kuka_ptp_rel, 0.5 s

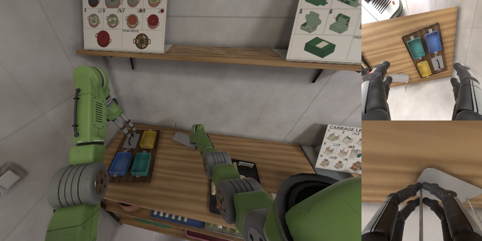R joints 12 43 8 26 159 59 85, 736 -361 893, 42 -17 -89, 36 93 0, 0, tips 18 -6 147, 18 7 148, -18 9 147, -18 -6 147. L joints -10 37 66 25 108 161 -13, 641 98 1265, 17 -3 -99, 65 75 9, 126, tips 18 74 147, 18 -74 147, -18 -74 147, -18 74 147. Torso joints 833. Base. Camera 117 -29 1689, 72 -25 -65, -32 -95 0

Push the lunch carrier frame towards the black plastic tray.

R: PTP_REL {A1 -2.53, A2 -21.21, A3 14.95, A4 16.01, A5 -7.70, A6 13.10, A7 4.85}
R: SET_thumb({thumb_x 0.0, thumb_y 4.2, thumb_z -1.3})
R: SET_index({index_x 0.0, index_y -4.9, index_z -2.1})
R: SET_middle({middle_x 0.0, middle_y -3.1, middle_z -2.3})
R: SET_ring({ring_x 0.0, ring_y 6.0, ring_z -2.0})
L: PTP_REL {A1 0.00, A2 -0.27, A3 0.47, A4 -0.11, A5 -0.12, A6 0.13, A7 -0.12}
